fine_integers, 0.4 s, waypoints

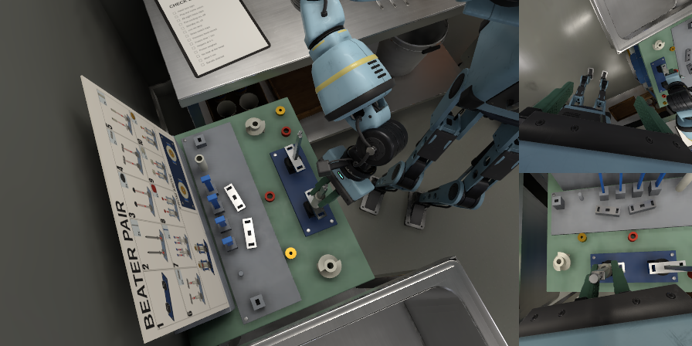R 391 -429 911, 36 -30 -88, -63 -78 1, 22. L 360 -61 1255, 0 0 -100, 0 -100 0, 110. Base. Camera 623 -480 1629, -31 -13 -94, -34 94 -1
39142,-42857,91082,27314,-9621,6803,2161,36016,-6119,125468,-31380,26,22,11000,0,0,0

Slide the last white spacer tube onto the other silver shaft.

38993,-42789,91026,27313,-9618,6809,3161,36029,-6141,125507,-31379,23,20,11000,13,7,-2
